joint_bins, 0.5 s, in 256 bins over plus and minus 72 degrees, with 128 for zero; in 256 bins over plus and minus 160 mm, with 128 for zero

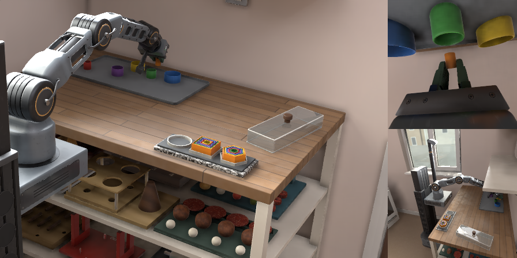R joints -4 64 46 15 22 161, 823 74 72, 74 15 -66, -20 98 0, 20. Torso joints 469. Base. Camera -1087 -1094 827, 80 42 -42, 49 -87 7

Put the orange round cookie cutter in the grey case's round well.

137 92 184 169 112 83 38 128 128 128 128
